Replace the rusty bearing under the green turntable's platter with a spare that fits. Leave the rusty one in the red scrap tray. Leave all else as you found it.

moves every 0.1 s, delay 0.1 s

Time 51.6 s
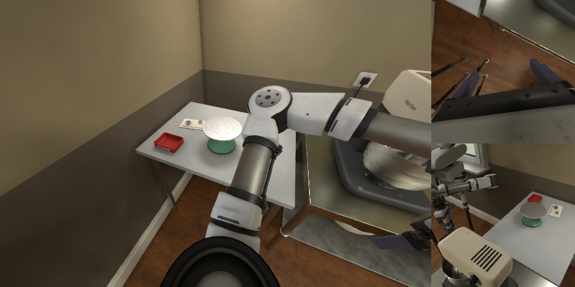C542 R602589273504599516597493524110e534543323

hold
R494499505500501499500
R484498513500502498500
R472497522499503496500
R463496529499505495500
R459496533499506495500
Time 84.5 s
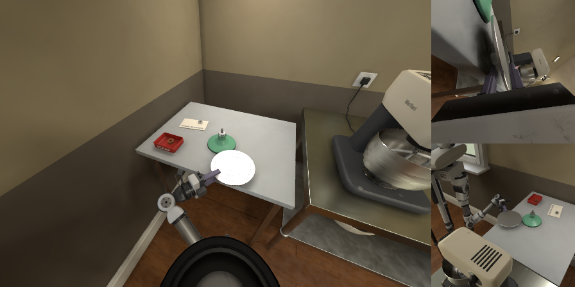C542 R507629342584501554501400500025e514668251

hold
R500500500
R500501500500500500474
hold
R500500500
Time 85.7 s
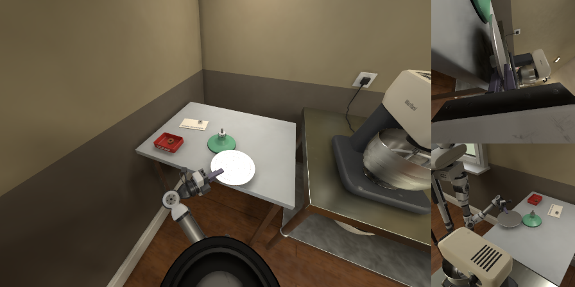C542 R510628343584502555502400501005e514668251

R500480499
R500487500
hold
hold
R500499499501500498500
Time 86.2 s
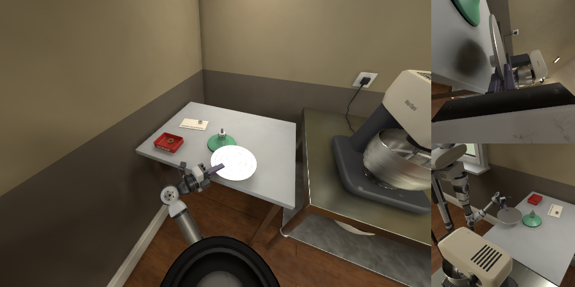C542 R510621344584502555502400501005e508669252

hold
hold
R498487507502499498500
R497473515502497498500
R495462523501496499500
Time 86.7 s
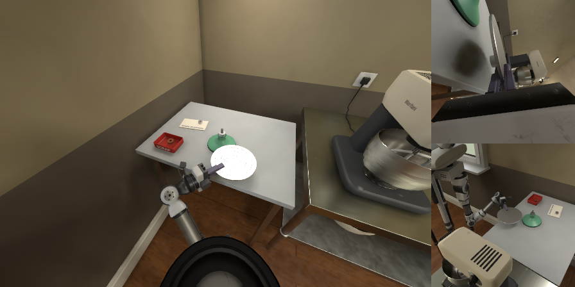C542 R509619344583501555501400500005e506669252

R493457530500494499500
R491460539500492498500e431485519
R490468547501490498500e441481522
R489481553501488499500e457481524
R489490555501488499500e473483525
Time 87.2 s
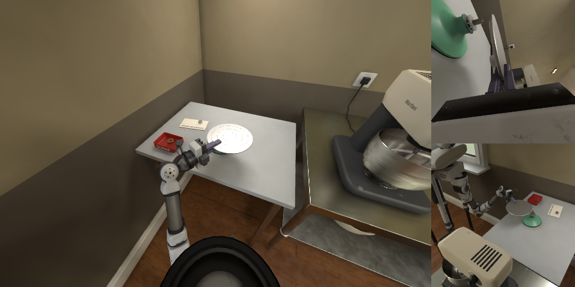C542 R506600363576501565500400500005e474662261

R490495547501490499500
R492497535502492499500
R494498521
R497498510501498499500
hold
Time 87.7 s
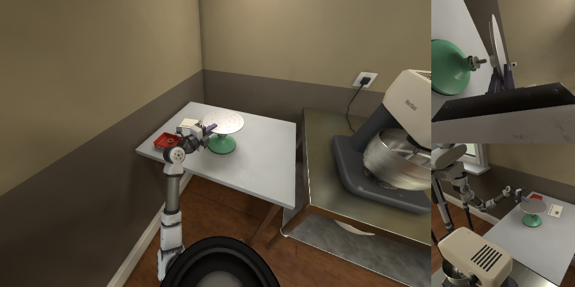C542 R502598384565500576501400500005e464656271

hold
hold
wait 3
R500498500502500499500
hold
hold
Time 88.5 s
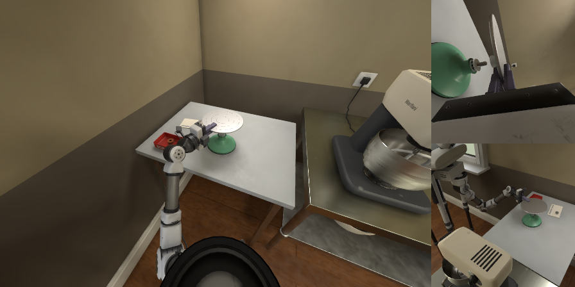C542 R501598385564500577501400500005e464656271

R500503499
R500508499502500500500
R501510499
R500509500
R500510500
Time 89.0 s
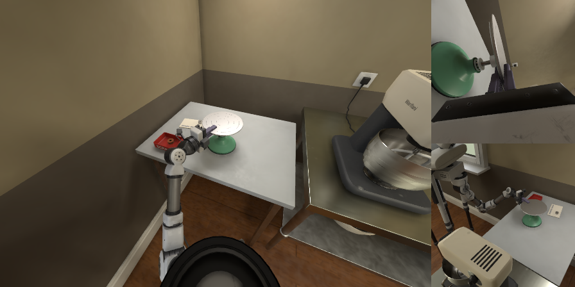C542 R501601385564500577502400499005e466657270

R500511500
R501513500
R501511500
R500507500
R500503500
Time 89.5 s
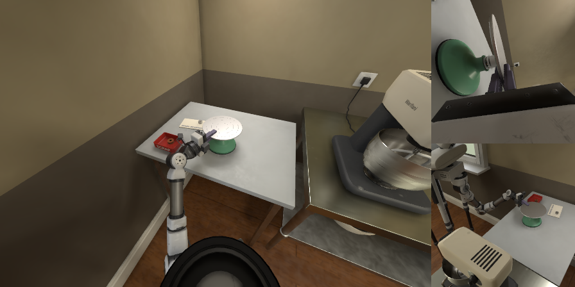C542 R501608385564500577502400499005e471660267

hold
hold
R500500501500500500516
hold
hold
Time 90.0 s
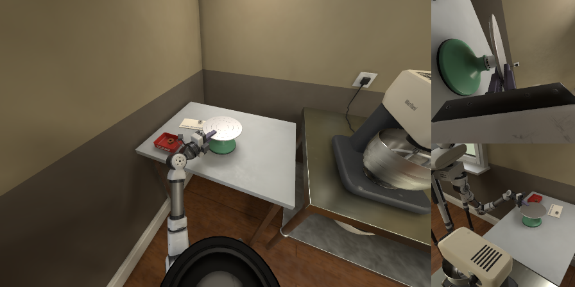C542 R501608385564500577501400499005e471660267

hold
hold
R501500500
R499500498500500500540
R494500492500500500540
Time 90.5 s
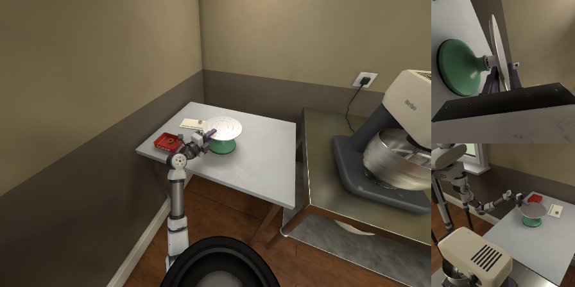C542 R501608385564500577501400498028e471660267

R486500484500500500534
R478500475
R473500468
R473500466
R474500469
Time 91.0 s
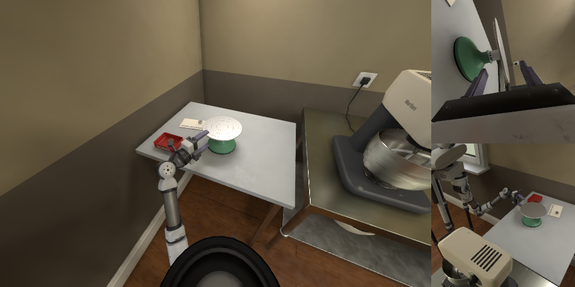C542 R491608373564500577501400498070e475663261

R480500476
R486499484
R492500491
R496500495
hold
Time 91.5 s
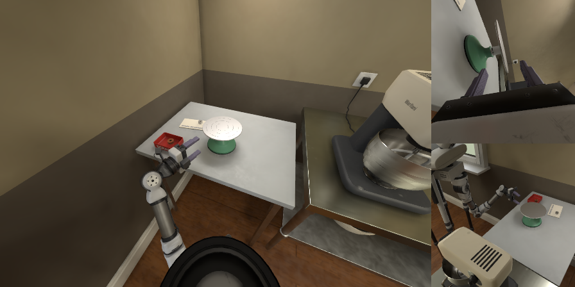C542 R483608363564500577501400499070e479665256

R500500500
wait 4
R500501500
hold
hold
hold
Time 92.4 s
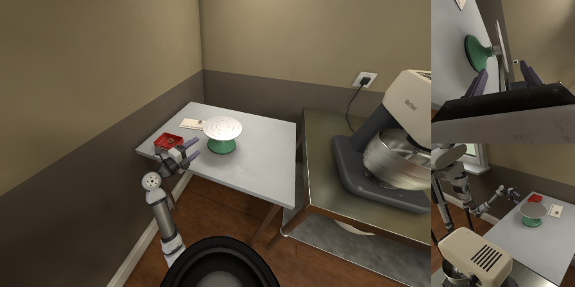C542 R483609363564500577501400499070e479665256

hold
hold
hold
hold
hold
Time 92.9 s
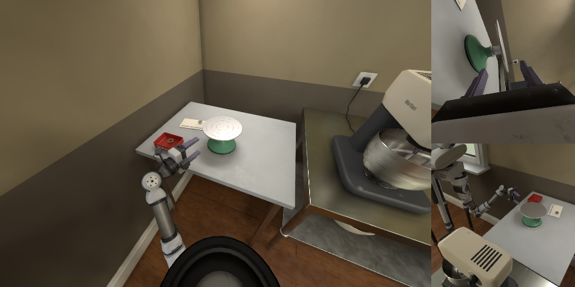C542 R483609363564500577501400499070e479665256

hold
hold
hold
hold
hold
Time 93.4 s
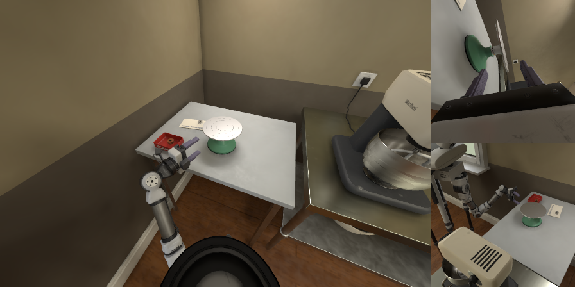C542 R483609363564500577501400499070e479665256

done
